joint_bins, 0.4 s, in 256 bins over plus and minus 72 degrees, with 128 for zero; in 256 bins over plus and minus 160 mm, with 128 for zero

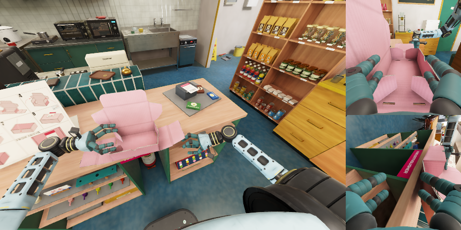R joints -18 43 3 110 103 -65 -78, 391 -188 850, 25 87 -43, 12 41 90, 57, tips 19 -36 119, 19 36 119, -19 36 119, -19 -36 119. L joints 32 36 -29 71 131 -84 -1, 497 127 951, -8 -100 -5, -100 8 0, 86, tips 19 51 132, 19 -51 131, -19 -51 131, -19 51 131. Torso joints 684. Base. Head -20 45. Camera 127 -28 1386, 67 -24 -71, -34 -94 0

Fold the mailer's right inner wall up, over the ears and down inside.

141 134 123 132 129 120 138 130 128 128 128 128 128 128 128 128 128 128 128 128 128 128 128 128 128 128 128 197 128 128 128 128 128 128 128 128 128 128 128 128 128 128 128 128 128 128
